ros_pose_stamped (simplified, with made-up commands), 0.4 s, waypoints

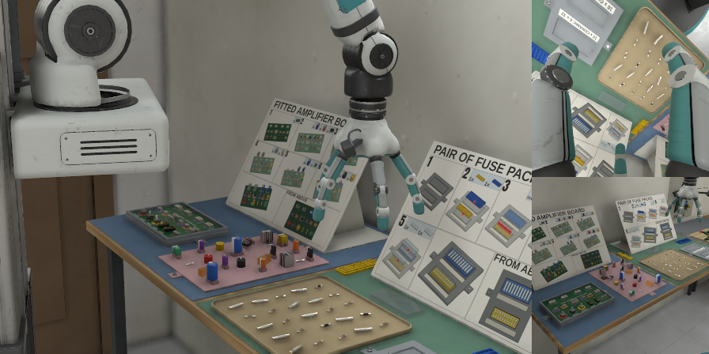R 505 66 228, 0 0 -100, 0 100 0, 158, tips 0 -90 147, 85 -28 147, 53 73 147, -53 73 147, -85 -28 147. Base. Camera 48 -1201 650, 22 94 -27, 97 -22 0
pose: {position: {x: 0.5054, y: 0.0665, z: 0.2278}, orientation: {x: 0.000, y: -1.000, z: 0.000, w: 0.001}}
gripper: {position: 0.1581}
thumb: {thumb_x: 0.0000, thumb_y: -0.0898, thumb_z: 0.1467}
index: {index_x: 0.0855, index_y: -0.0279, index_z: 0.1467}
middle: {middle_x: 0.0528, middle_y: 0.0727, middle_z: 0.1467}
ring: {ring_x: -0.0528, ring_y: 0.0727, ring_z: 0.1467}
little: {little_x: -0.0855, little_y: -0.0279, little_z: 0.1467}
base: {forward: 0.0000, left: 0.0000, turn_left: 0.000}

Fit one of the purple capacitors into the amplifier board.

pose: {position: {x: 0.5048, y: 0.0669, z: 0.2279}, orientation: {x: 0.000, y: -1.000, z: 0.001, w: 0.000}}
base: {forward: -0.0292, left: 0.0428, turn_left: 0.000}
